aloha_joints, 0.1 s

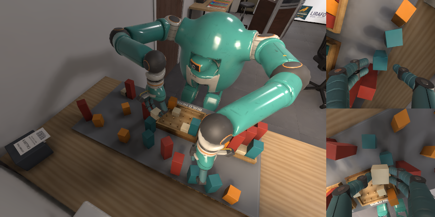R joints 111 49 -67 92 -86 96 -6, 528 -76 922, 0 0 -100, -27 -96 0, 33, tips 0 -26 145, 12 24 146, -12 24 147. L joints 120 44 -94 53 -72 83 59, 658 166 888, -1 0 -100, 90 43 0, 54, tips 0 36 145, 12 -35 147, -12 -35 146. Torso joints 396. Base. Camera 900 151 1406, -61 -31 -73, -48 88 2
[2.086, 0.766, -1.641, 0.931, -1.257, 1.457, 1.023, 0.43, 0.000, 0.036, 0.145, 0.012, -0.035, 0.147, -0.012, -0.035, 0.146, 1.929, 0.848, -1.177, 1.598, -1.504, 1.678, -0.113, 0.26, 0.000, -0.026, 0.145, 0.012, 0.024, 0.146, -0.012, 0.024, 0.147, 0.396, 0.000, 0.000, 0.000]

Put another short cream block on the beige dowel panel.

[2.086, 0.766, -1.641, 0.932, -1.258, 1.456, 1.024, 0.43, 0.000, 0.036, 0.145, 0.012, -0.036, 0.147, -0.012, -0.035, 0.146, 1.905, 0.856, -1.173, 1.745, -1.507, 1.663, -0.130, 0.14, 0.000, -0.009, 0.139, 0.012, 0.011, 0.142, -0.012, 0.011, 0.143, 0.396, 0.000, 0.000, 0.000]
